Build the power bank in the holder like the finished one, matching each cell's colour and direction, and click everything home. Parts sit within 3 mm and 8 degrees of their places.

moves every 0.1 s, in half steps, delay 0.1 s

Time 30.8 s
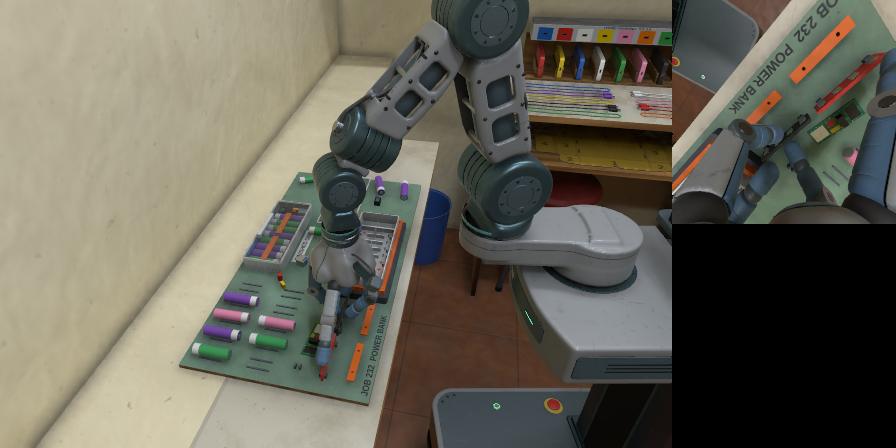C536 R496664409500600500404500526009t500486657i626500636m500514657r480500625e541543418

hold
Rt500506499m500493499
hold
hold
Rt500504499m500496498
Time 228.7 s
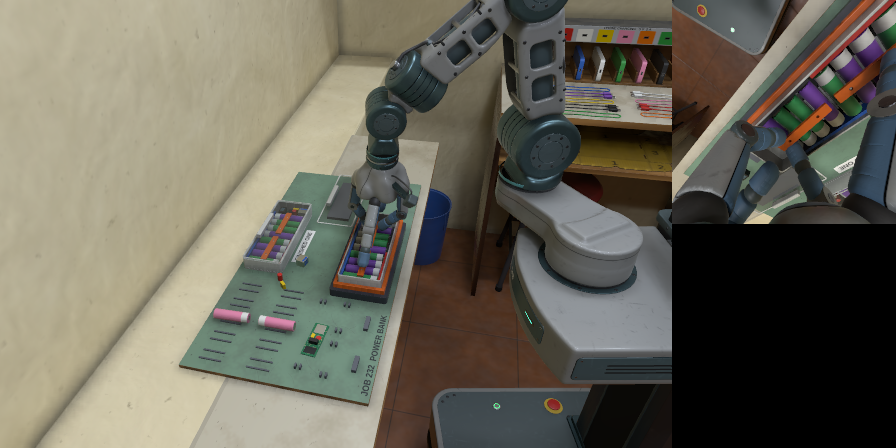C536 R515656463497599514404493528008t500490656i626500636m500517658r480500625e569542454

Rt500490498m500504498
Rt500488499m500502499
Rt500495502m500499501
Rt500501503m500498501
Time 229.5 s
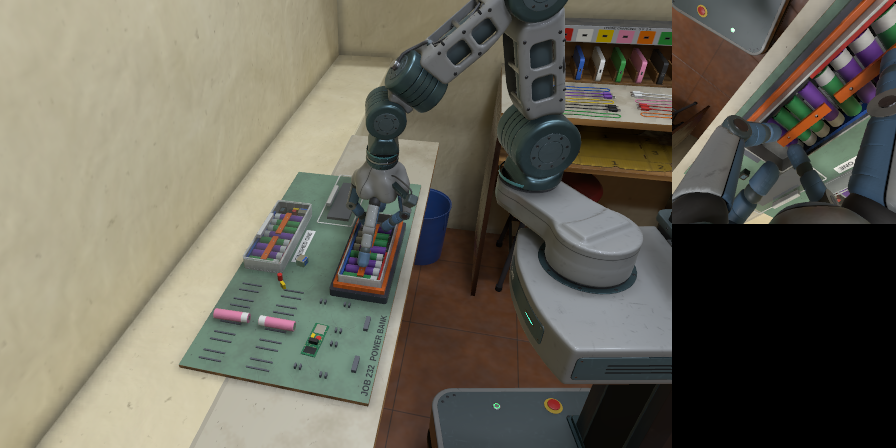C536 R515656463497599514404493528017t500483657i626500636m500519657r480500625e569542454

Rt500500503
Rt500498502
Rt500496501
R497502499t500494499
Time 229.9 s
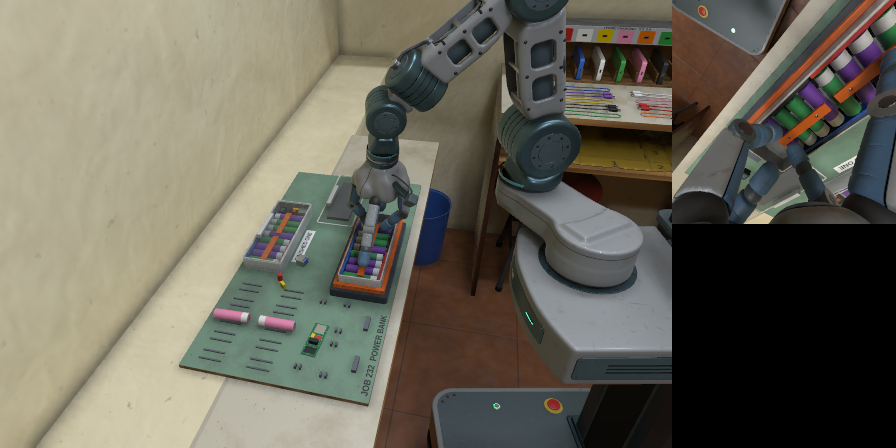C536 R515656463498599514404494528015t500484659i626500636m500518658r480500625e569542454

R495494494496498500500t500493498
R492486484488498499500t500494497
R490488474480498496500t500500499
R486494471478496495500t500503501
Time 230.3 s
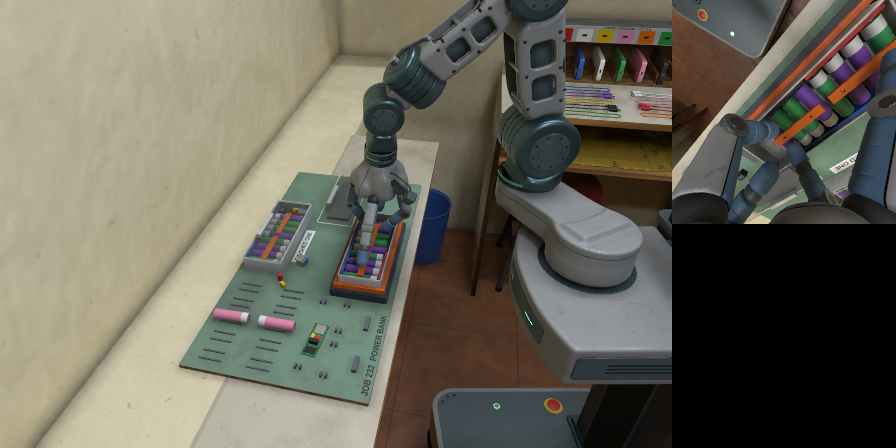C536 R514654460498600509404496527021t500478656i626500636m500518658r480500625e569542455

R491498482486498498500t500504502
R497500495t500503501
R502500499498500501500
hold
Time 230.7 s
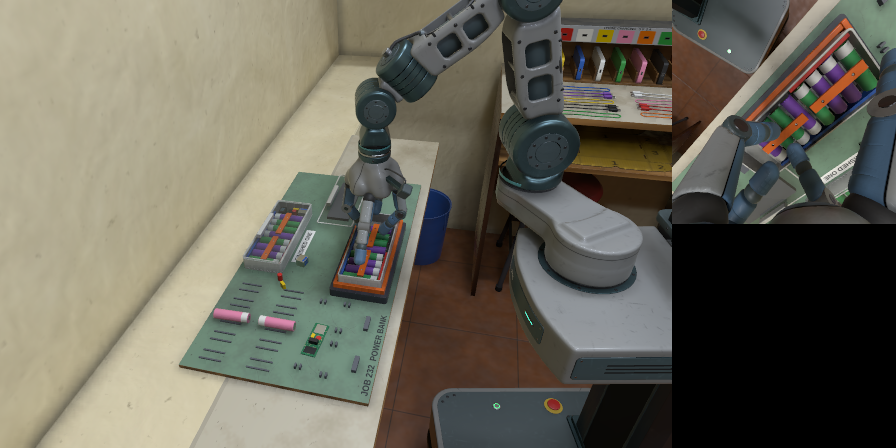C536 R513654457500600500403500526017t500481658i626500636m500518658r480500625e568543456

R500500500
Rt500510499m500490498
hold
hold
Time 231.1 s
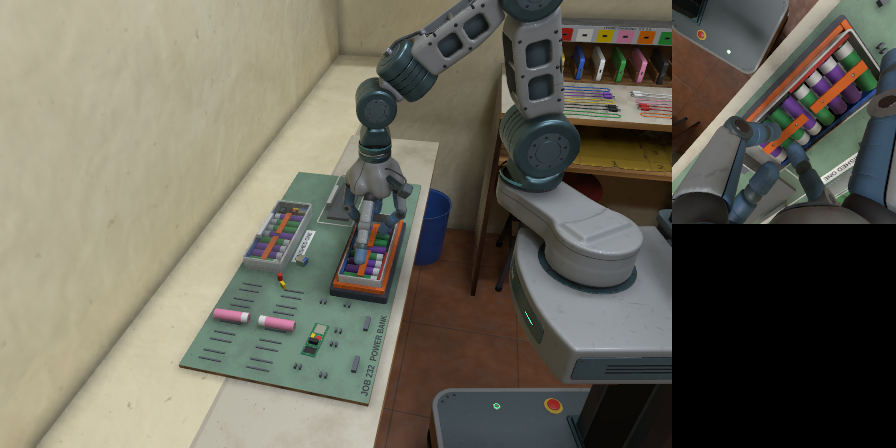C536 R513654457500600500403500526008t500487657i626500636m500514657r480500625e568543456

hold
Rm500498500
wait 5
R500502500
R500506500
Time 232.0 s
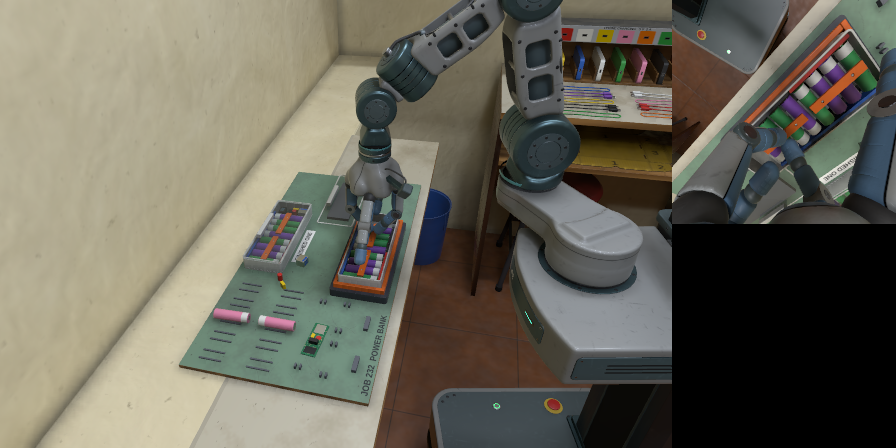C536 R513654457500600500403500526000t500491657i626500636m500508657r480500625e568543456

R500512500
R500518500
R500518500
R500516500t500502500
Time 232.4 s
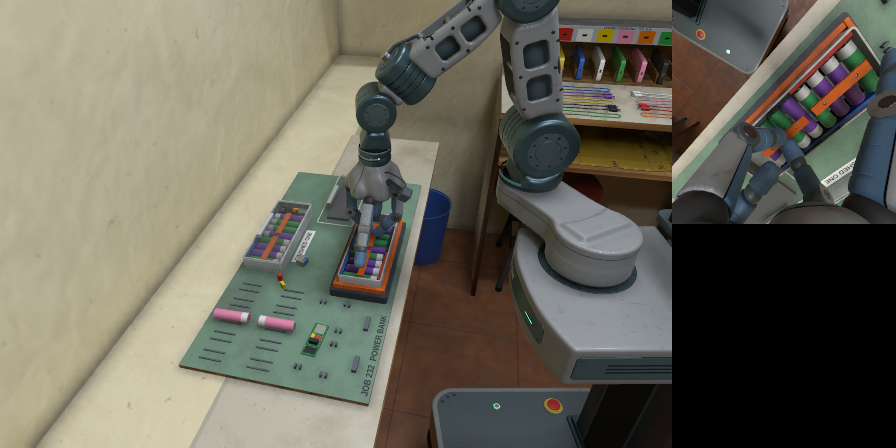C536 R512656457500600500403500526000t500491657i626500636m500508656r480500625e567543456

R500520500t500503499m500499500
R500522500
R500524500t500504499m500498500
R500522500
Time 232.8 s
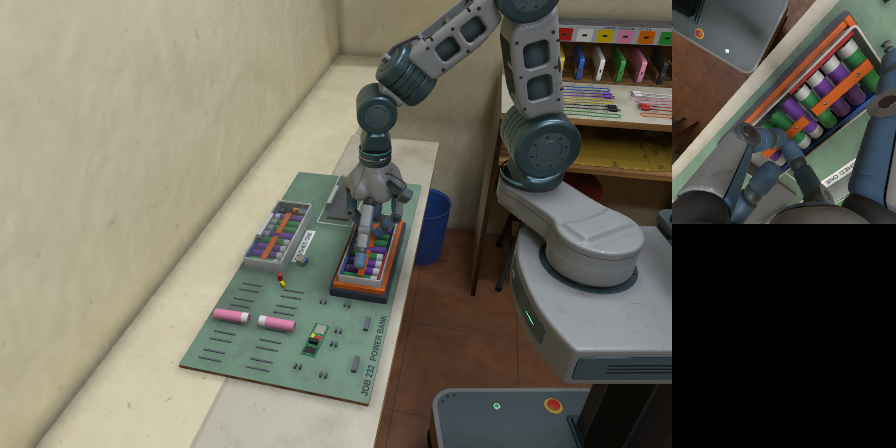C536 R513656457499600500403499526000t500492657i626500636m500508656r480500625e566543456

R500514500t500505499
R500506500
R500498500
R500492500t500500499m500499499
R498486501t500499499m500498499
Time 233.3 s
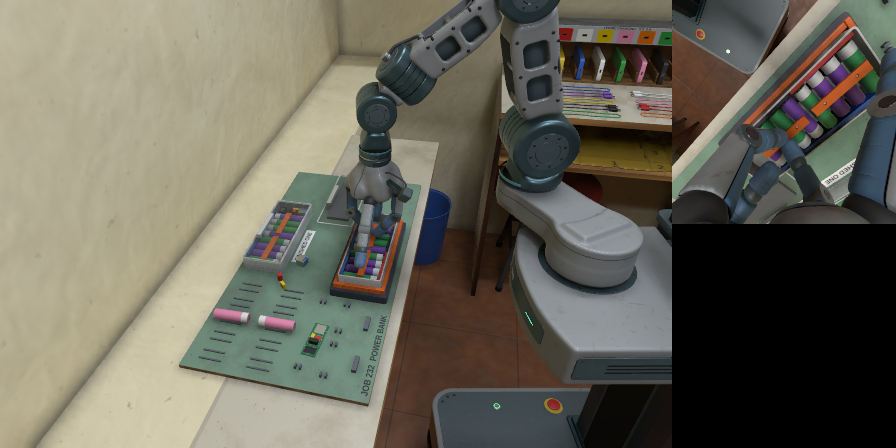C536 R513656457500600500403500526000t500493657i626500636m500509657r480500625e567543456

R500484500m500498499
R500490500
hold
hold
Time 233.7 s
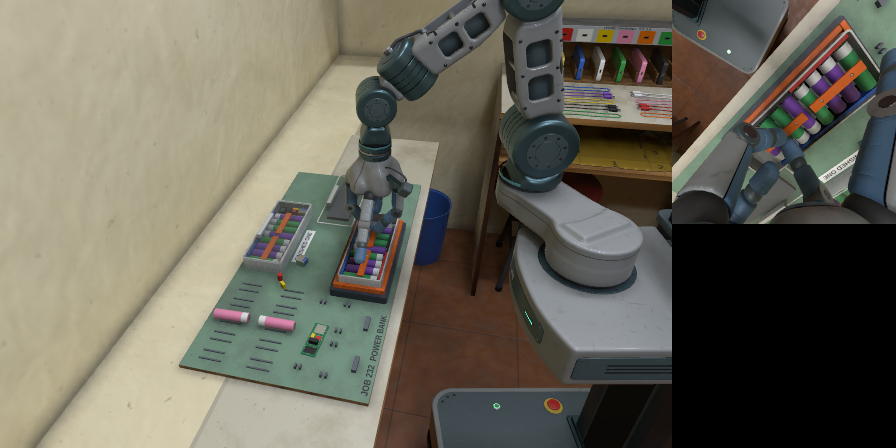C536 R513653457500600500403500526000t500491657i626500636m500508657r480500625e569542456

hold
Rt500493501m500508501
hold
hold
hold
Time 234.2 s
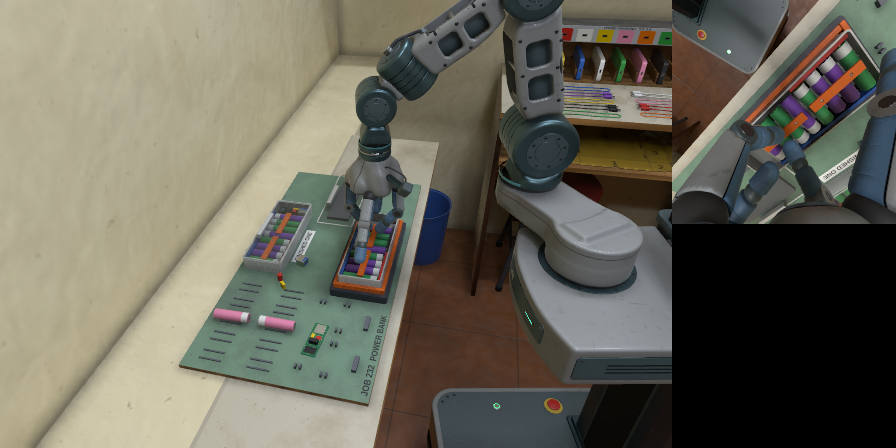C536 R513653457500600500403500526010t500485658i626500636m500514657r480500625e569542456

Rm500501500
hold
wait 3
R490486494500496500500
R478474486500488500500
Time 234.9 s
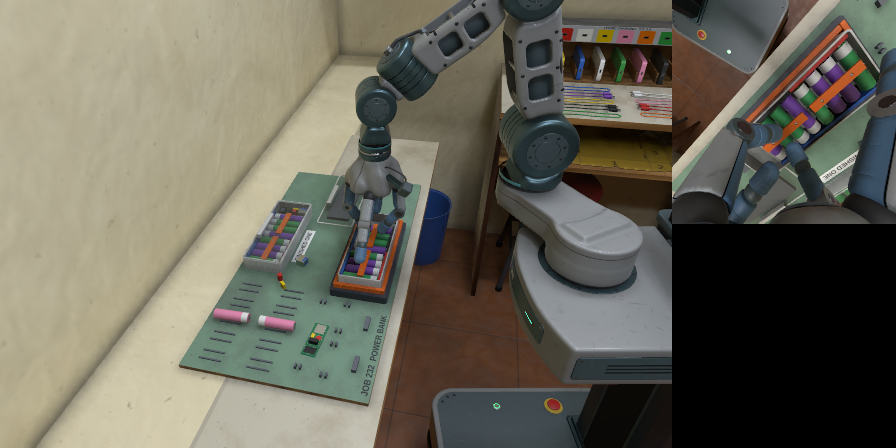C536 R512652456500600500403500525013t500484658i626500636m500516658r480500625e569542455

R451484472500476500500
R428502459500464500500
R413514451500456500500
R407518449500452500500
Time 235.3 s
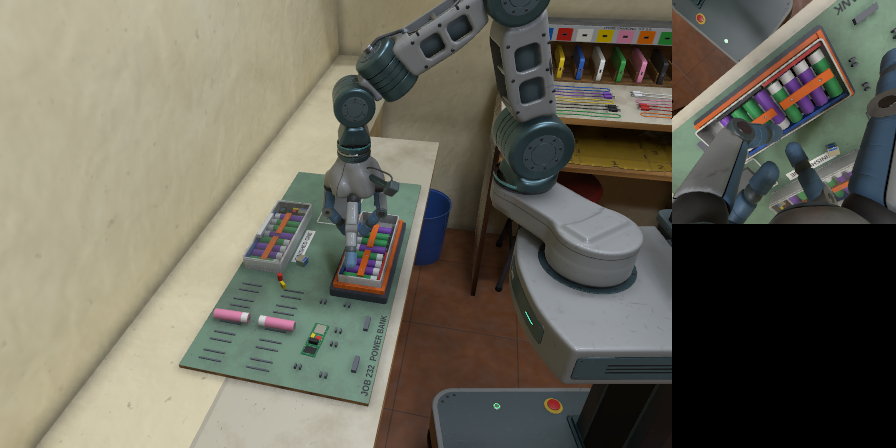C536 R498651448500600500400500501013t500484658i626500636m500516658r480500625e557545452

R406520447500452500500
R406524447500452500500
R410524450501454502500
R419522454501458502500
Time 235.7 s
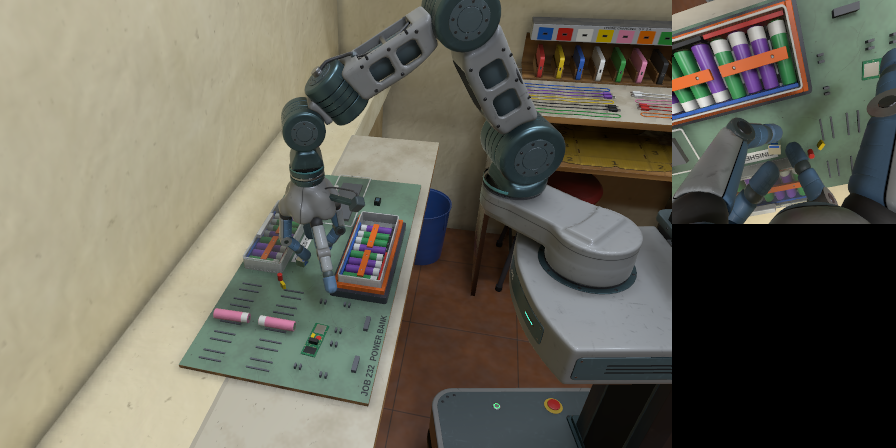C536 R478656437501600500406501466013t500484658i626500636m500516658r480500625e538552445

R434518463499466503500
R451514472499476503500
R475508485501488502500
R493502494501496502500
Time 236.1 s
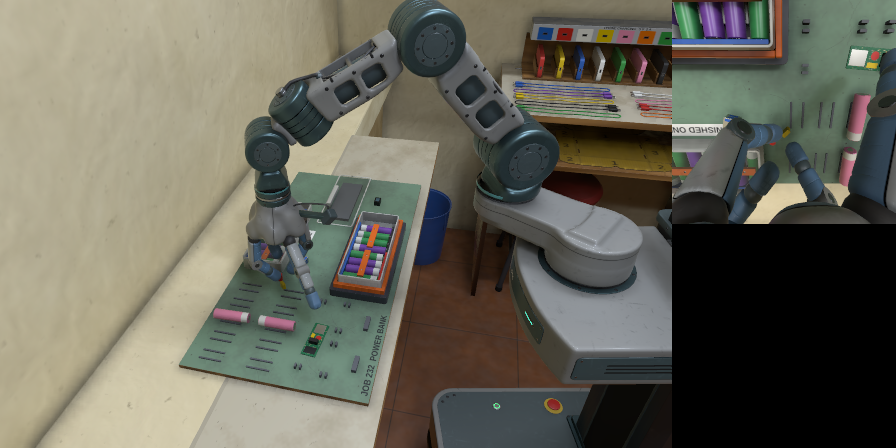C536 R468659430501600500414501448013t500484658i626500636m500516658r480500625e529557440

hold
hold
hold
hold
R501514502
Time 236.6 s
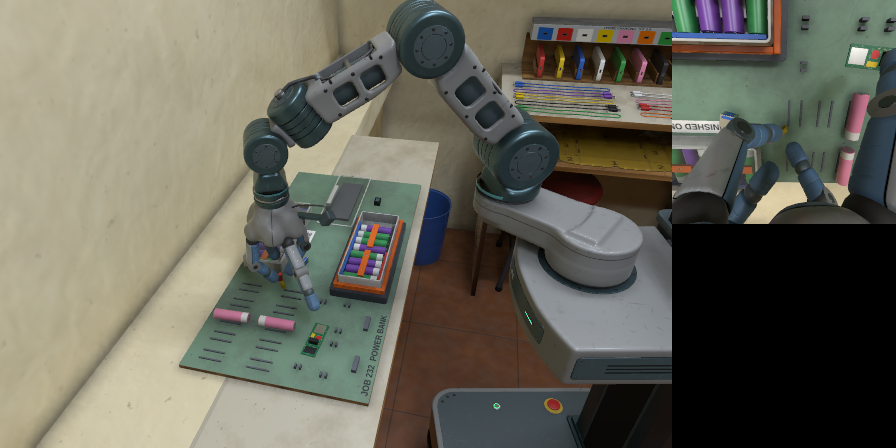C536 R468659430500600500414500448013t500484658i626500636m500516658r480500625e529557440

R499530503e491516504
R498530501
R500520500
R502510499
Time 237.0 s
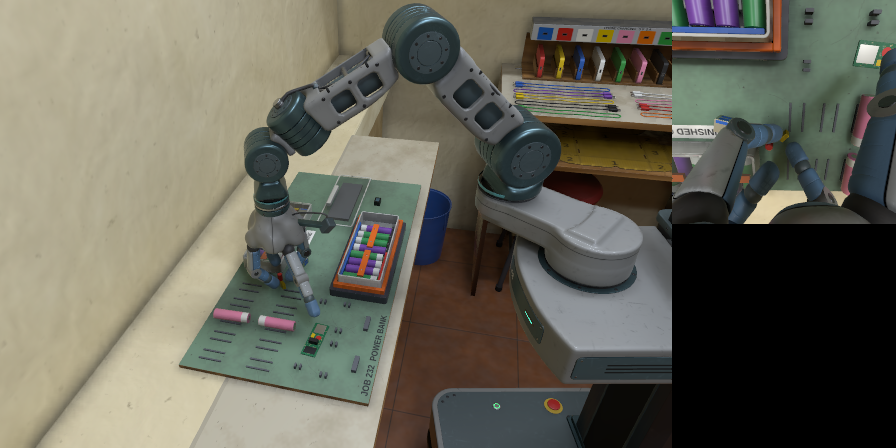C536 R467664431500600500414500448013t500484658i626500636m500516658r480500625e527560440

R500504500
hold
hold
Rt500506500m500494500
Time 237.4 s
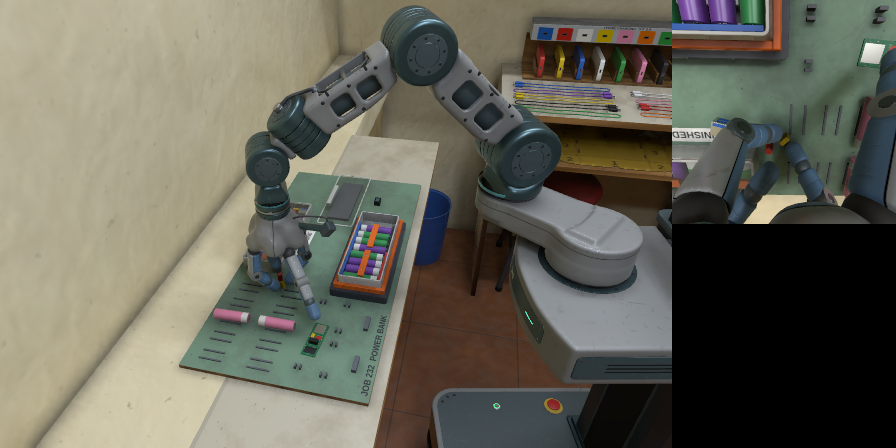C536 R468665431500600500414500448013t500484658i626500636m500516658r480500625e527560440

hold
hold
hold
Rt500503499m500496499
Rt500505498m500494498
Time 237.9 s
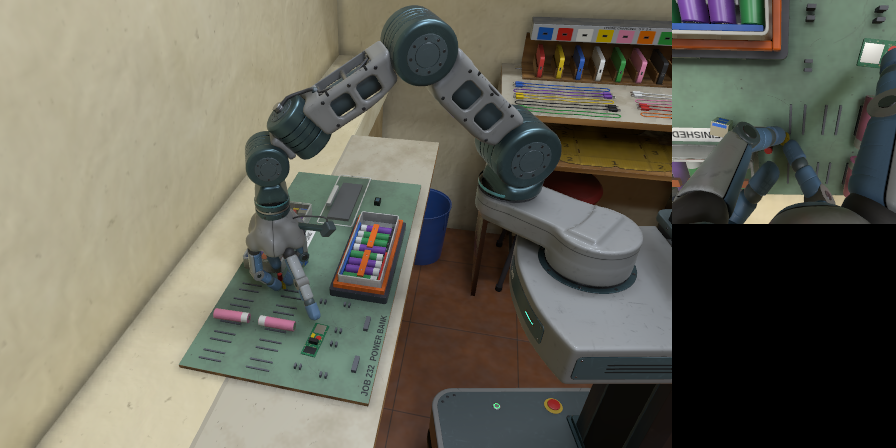C536 R468665431500600500414500448004t500489658i626500636m500512658r480500625e527560440

Rt500506497m500492497
Rt500506496m500491496
Rt500506496m500490495
Rt500506496m500489494
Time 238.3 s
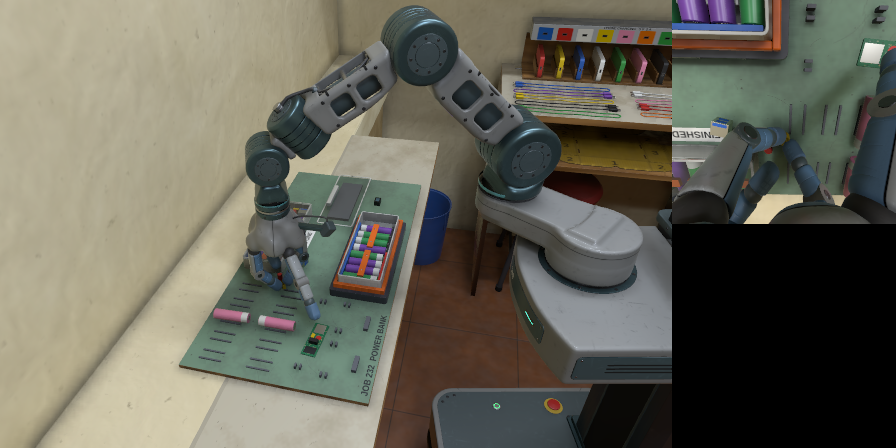C536 R468665431500600500414500448002t500490657i626500636m500511659r480500625e527560440

hold
hold
R506482488500510500500
R513468472500522500500
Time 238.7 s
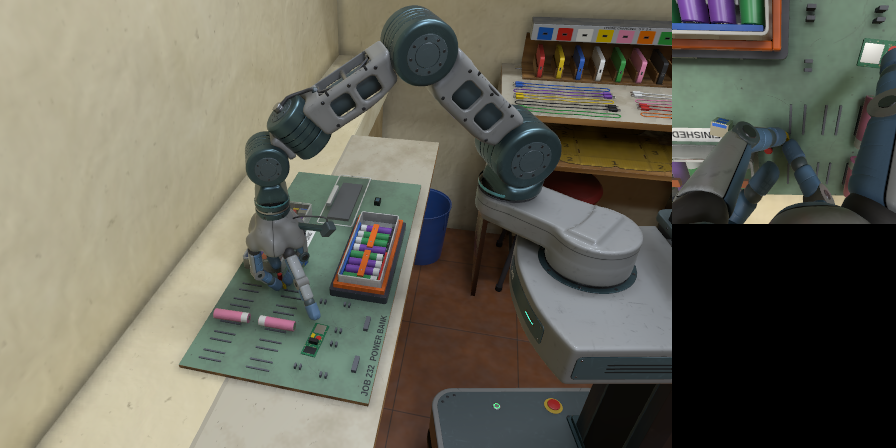C536 R468665431500600500414500449001t500490657i626500636m500510658r480500625e528559440

R528474438500548500500
R541490410500572500500
R548500395500582500500
R549502397500582500500
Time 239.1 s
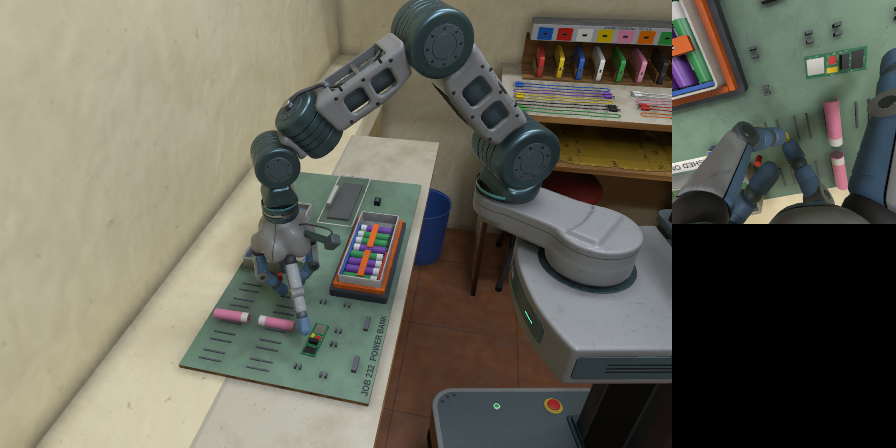C536 R475660416500600500401500487001t500490657i626500636m500510658r480500625e532554432

R539502415499568498500
R530504437499550498500
R515502466499528498500
R506500490498510501500
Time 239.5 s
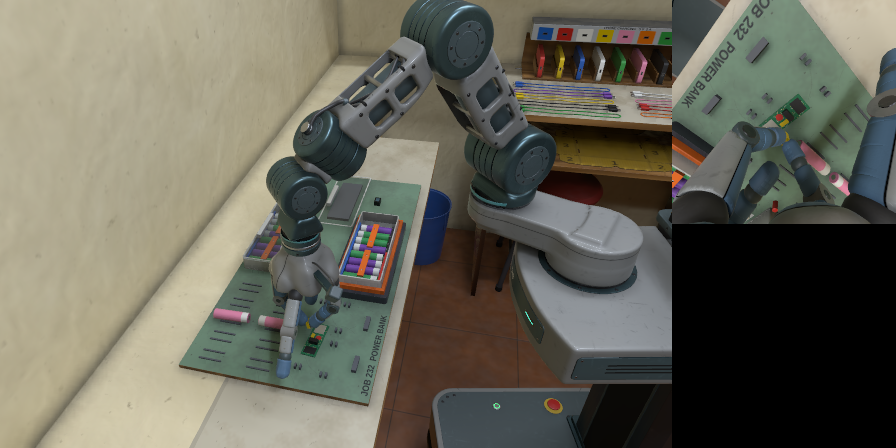C536 R483661399500600501405500531001t500490657i626500636m500510658r480500625e534552425

R500500500
hold
hold
R500508500
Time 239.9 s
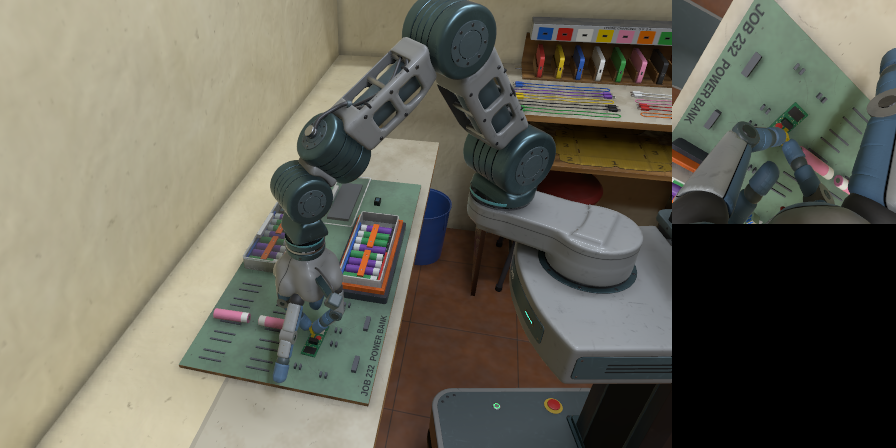C536 R483661399500600500406500533001t500490657i626500636m500510658r480500625e534552425

R500516500
R500516500
R500512500
hold
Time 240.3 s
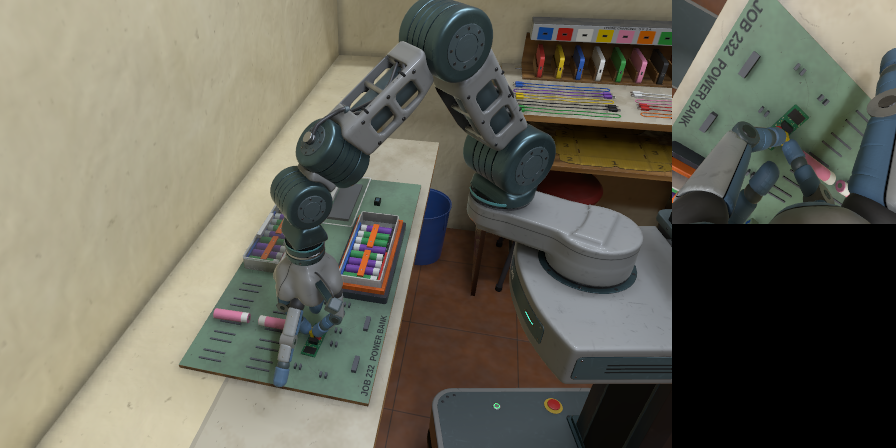C536 R483664399500600500406500533001t500490657i626500636m500510658r480500625e533553424

hold
hold
Rt500492500m500508500
Rt500488499m500510500
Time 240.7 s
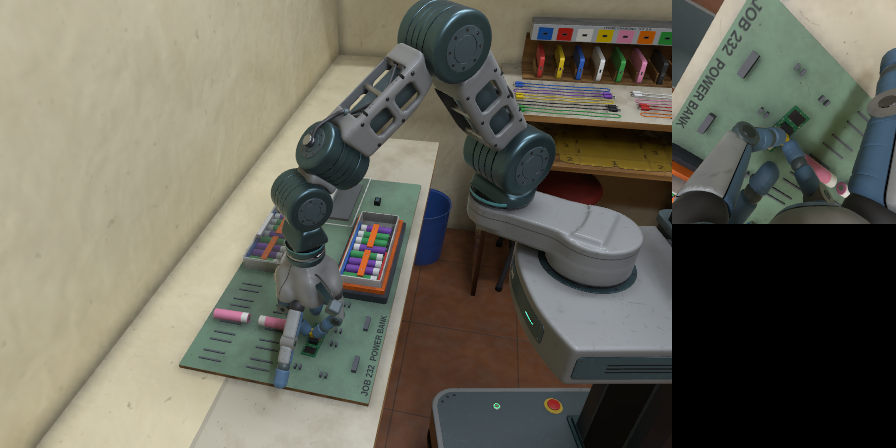C536 R483664399500600500406500533001t500490657i626500636m500510658r480500625e533553424

Rt500486499m500510500
Rt500496500m500504500
Rt500503501m500499500
Rt500506501m500497500
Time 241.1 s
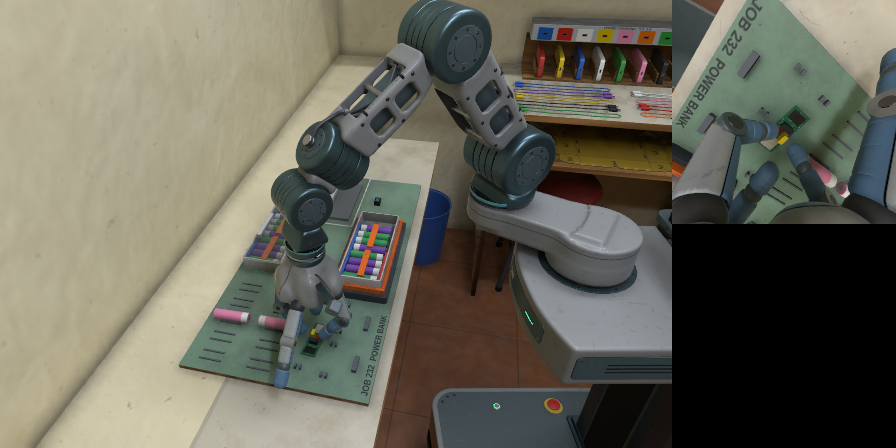C536 R483664399500600500406500533022t500478656i626500636m500519658r480500625e533553424

Rt500505501m500497500
hold
hold
R500488500
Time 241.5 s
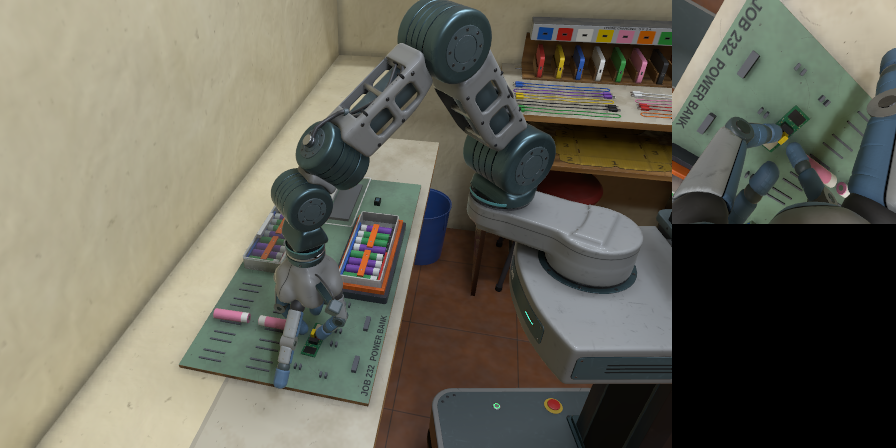C536 R483664399500600500406500533013t500484657i626500636m500516658r480500625e533553424

R500478500
R500484500
hold
R498500501
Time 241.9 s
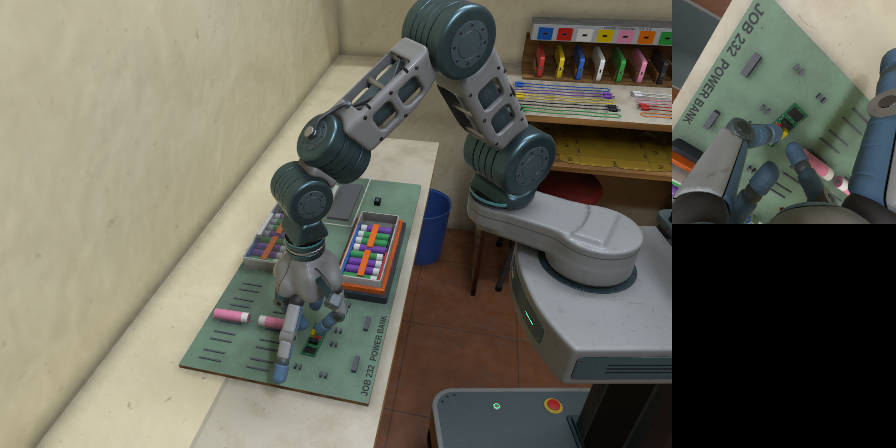C536 R483661399500600500406500533013t500484657i626500636m500516658r480500625e534552425

hold
hold
hold
Rt500508499m500491498
hold
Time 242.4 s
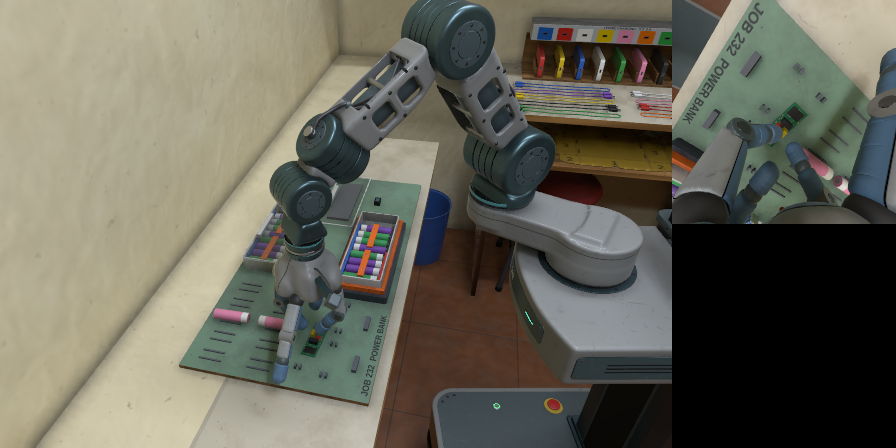C536 R483661399500600500406500533010t500486657i626500636m500515658r480500625e534552425

hold
hold
hold
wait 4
R500494500500482500500
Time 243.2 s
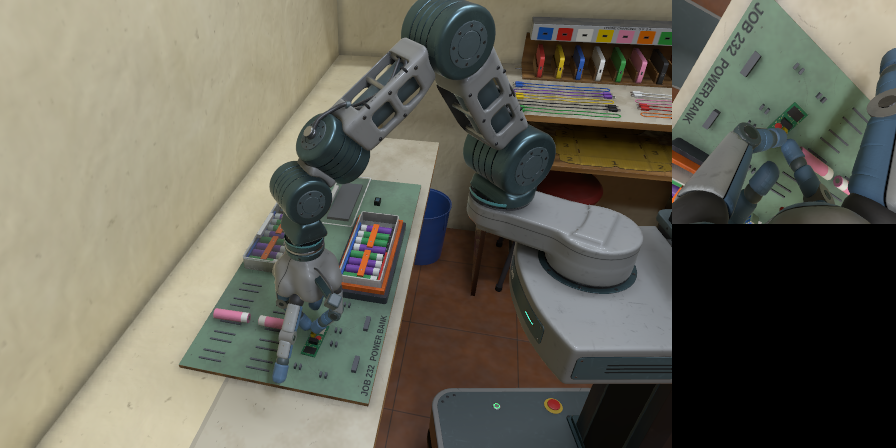C536 R483661399500600500406500533000t500492657i626500636m500509657r480500625e534552425

R502490499500462500500
R502490499500440500500e505504506
R500494500500424500500e503508507
R501496502502414499500
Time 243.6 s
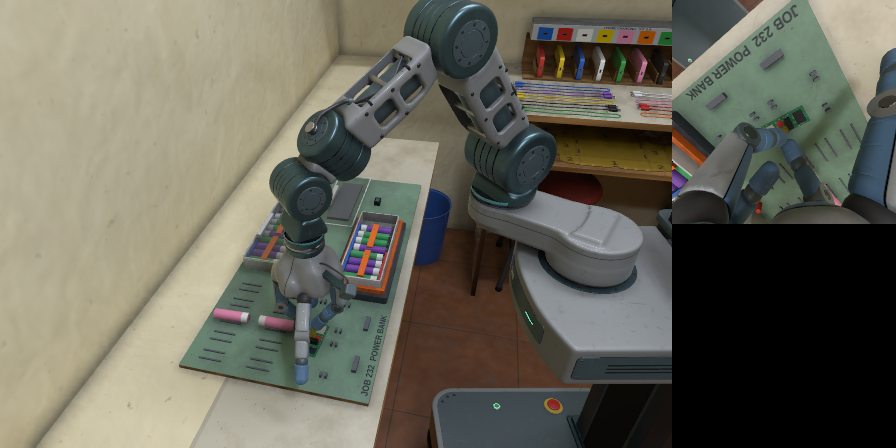C536 R483660399500600500400500492000t500492657i626500636m500509657r480500625e535553426

R500498500500410500500
R501500497500406500500
R502500499500406500500
R502502499500414500500
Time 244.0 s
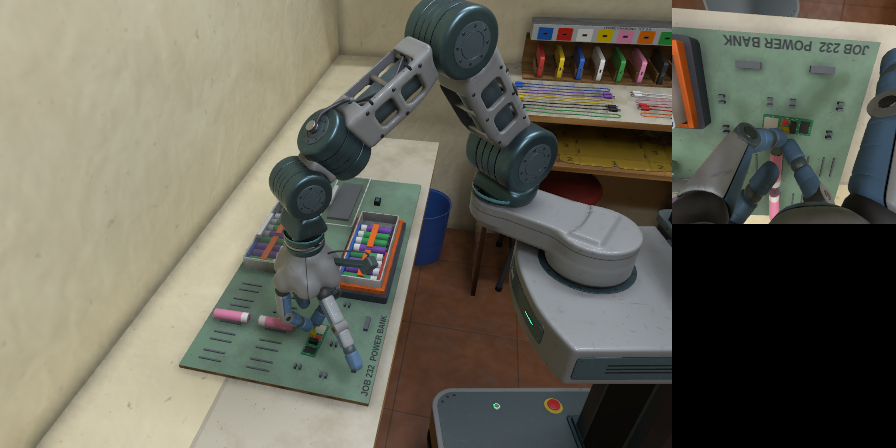C536 R483659399500600500428500431000t500492657i626500636m500509657r480500625e535553426

R500504500500424500500
R500506500500442500500
R500510500500462500500
R500518500500482500500
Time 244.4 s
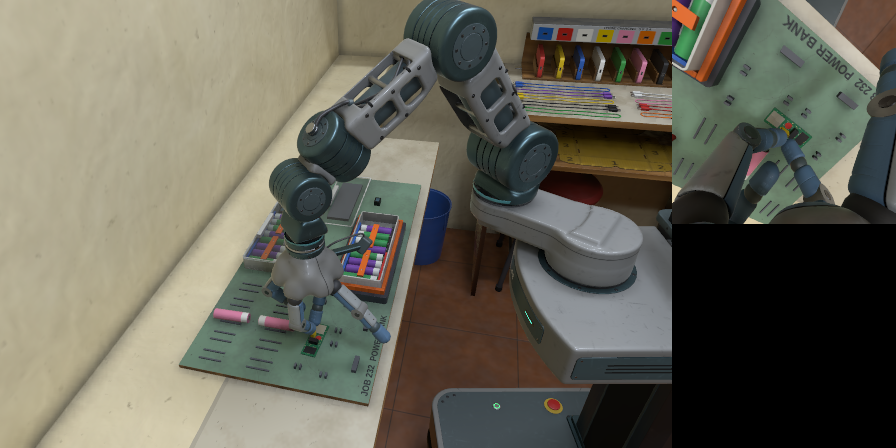C536 R483661399500600500464500407000t500492657i626500636m500509657r480500625e535554426

R500524500
R500522500
R500520500
Rm500498500
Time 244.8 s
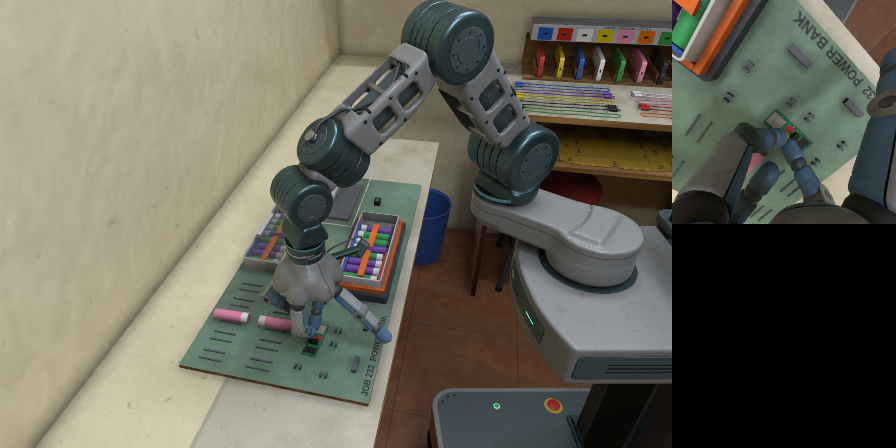C536 R483663399500600499467499406000t500492656i626500636m500508656r480500625e534554426

R502518499502500499500t500501500m500497500
R502512499
R503504501t500502500m500496500
R503498501t500503500
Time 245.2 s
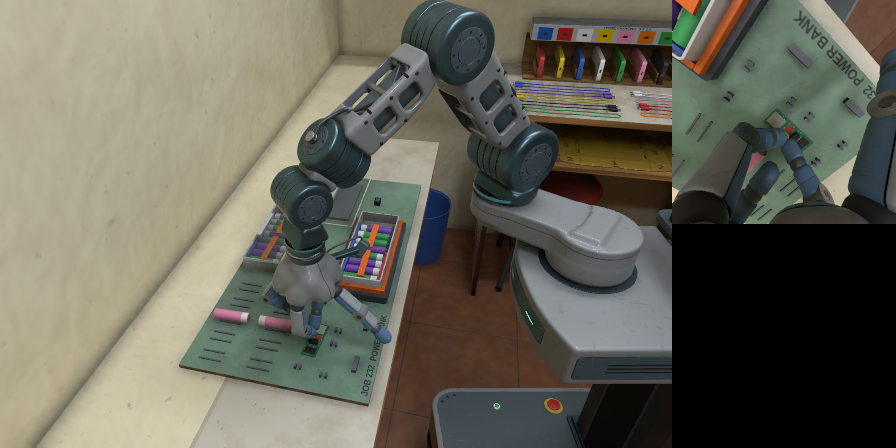C536 R483663399500600500467500406000t500491657i626500636m500508657r480500625e534554426

R503492501
R500486500t500501499m500500499
R500484500
R500490500
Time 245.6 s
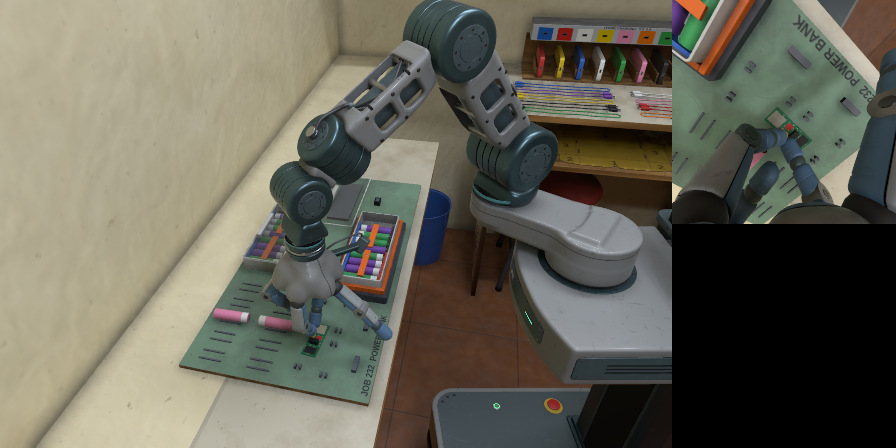C536 R483660399500600500467500406000t500491657i626500636m500508657r480500625e535553426

R500496500
hold
hold
Rt500491501m500509501
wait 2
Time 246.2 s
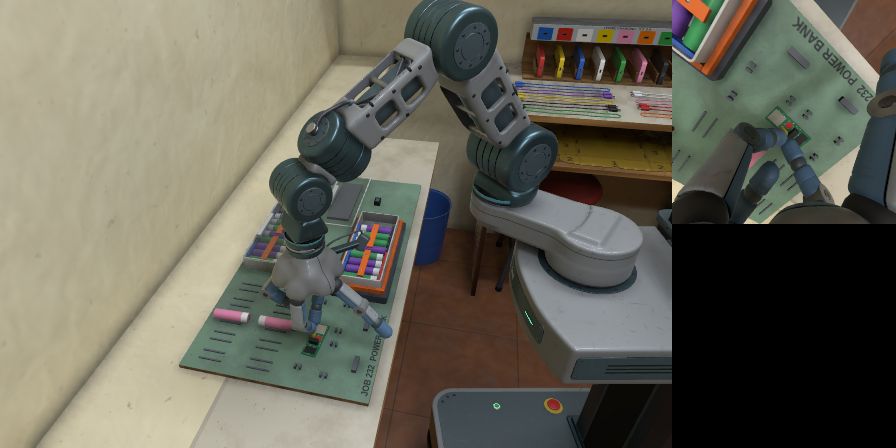C536 R483660399500600500467500406005t500487657i626500636m500512657r480500625e535553426

Rt500497500m500504500
hold
hold
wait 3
R495484509500504500500
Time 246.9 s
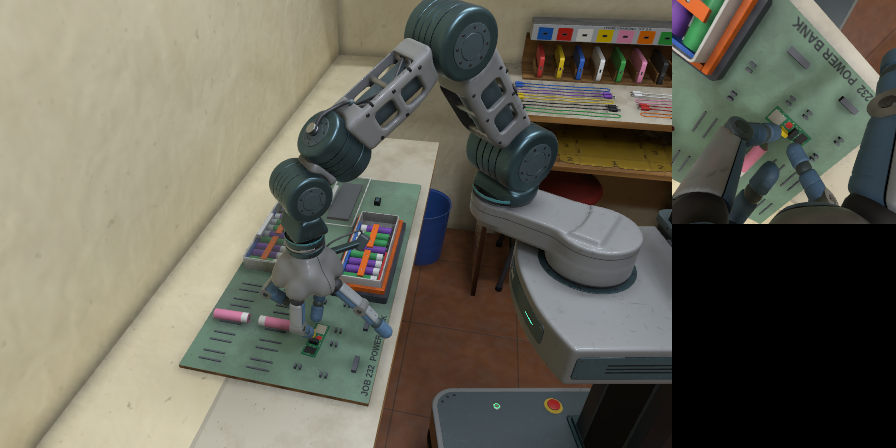C536 R483660399500600500467500406016t500482658i626500636m500518657r480500625e535553426

R489472523500510500500
R478478552500520500500
R466494578500532500500
R458504593500538500500
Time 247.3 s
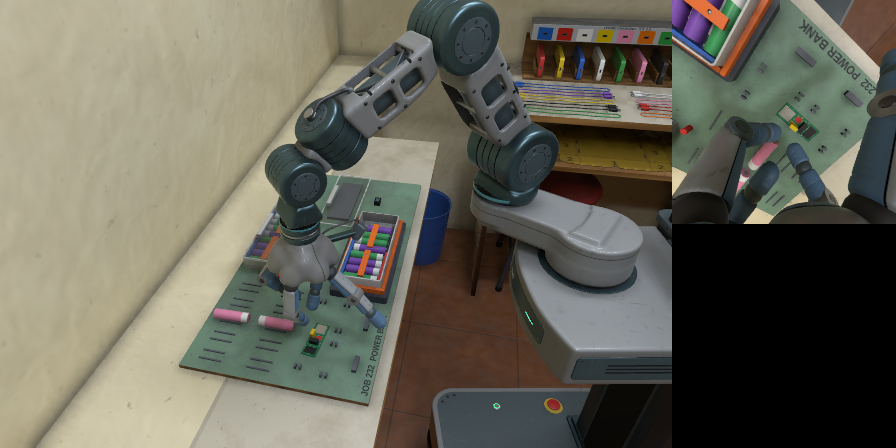C536 R480656406500600500456500410016t500482658i626500636m500518657r480500625e535552431

R456508598500540500500e479520545
R458510597500540500500
R461510591500536500500
R467510571501528502500
